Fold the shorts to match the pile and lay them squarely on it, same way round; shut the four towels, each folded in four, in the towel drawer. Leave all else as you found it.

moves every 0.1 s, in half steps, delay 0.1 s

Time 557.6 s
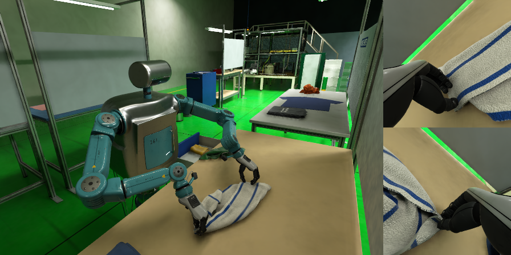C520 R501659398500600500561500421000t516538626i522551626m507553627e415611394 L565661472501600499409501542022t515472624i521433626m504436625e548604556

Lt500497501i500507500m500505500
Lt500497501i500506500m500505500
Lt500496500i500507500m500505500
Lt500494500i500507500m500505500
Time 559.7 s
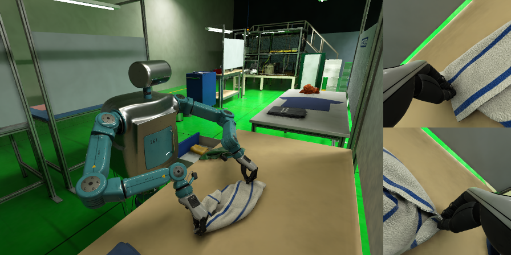C520 R501659398500600500561500421000t516538626i522551626m507553627e415611394 L565661472500600500409501542000t513453623i521455624m503453625e548604556

hold
hold
hold
hold
L498506501
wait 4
L500508500
hold
hold
hold
L498506501
hold
hold
hold
L498508501
hold
hold
R500488500497498499500 L500498500500502500500
R503476501496496497500 L502486499499502498500
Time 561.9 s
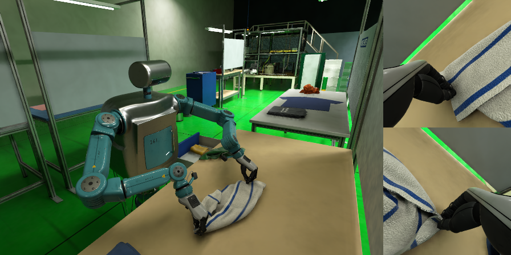C520 R501659398500600500561500421000t516538626i522552626m507553627e415611394 L565661472500600500409501542000t513453623i521455624m503453625e548604556

R504462500494494496500 L504472498498504496500
R504454498494492496500 L504460498497506495500
R505450497493490494500 L503458496496506491500
R507450497492490493500 L505458496495506489500
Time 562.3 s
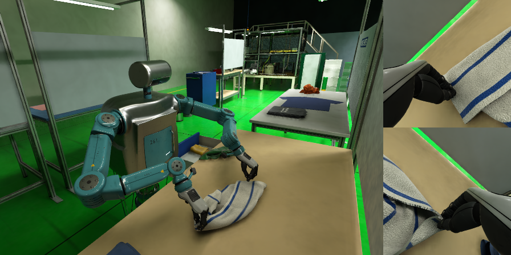C520 R501651397502600496564496424000t516538626i522552626m507553627e415609393 L566656472503600498411503545000t513453623i521455624m503453625e549602557

R508452494491490491500 L507458497495508489500
R511452490491488491500 L510458498493510490500t503504502i500495502m501497500
R514452487491488491500 L509460496493510490500
R514456487491488491500e494478492 L509462496493508490500t502502501e505482511
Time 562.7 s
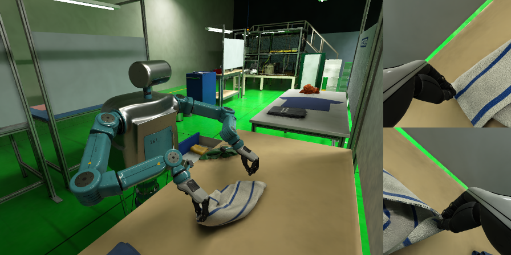C520 R503641396509599491570487429000t516538626i522552626m507553627e413605391 L567647471510599494414512550000t513454624i522453625m503452626e550600560

R512466488492490493500 L507470497495506489500t501501500i500499500m500499500e504484509
R509474491495494494500t504542477 L504478498497504493500t501499499i500501500
R506486495 L504488498498502496500t501500499i500500499
R502496499499498498500 L502496499t501500499i500499500
